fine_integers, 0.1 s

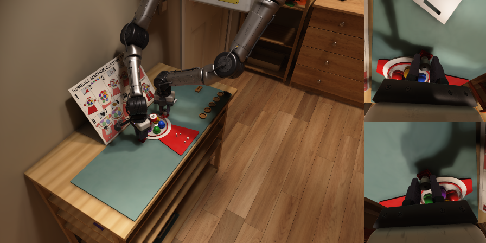R 497 -129 50, -1 -2 -100, -35 -94 2, 24. L 296 -129 49, 1 2 -100, -34 94 2, 24. Base. Camera 1185 494 999, -62 -37 -69, -51 86 0
49651,-12870,5045,30725,-5503,-155,2423,29582,-12945,4911,-5413,30804,286,2436,0,0,0

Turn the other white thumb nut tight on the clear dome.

49446,-13353,4846,30991,-4999,-29,1799,29916,-12485,4809,-5835,30832,-66,1846,8,0,0
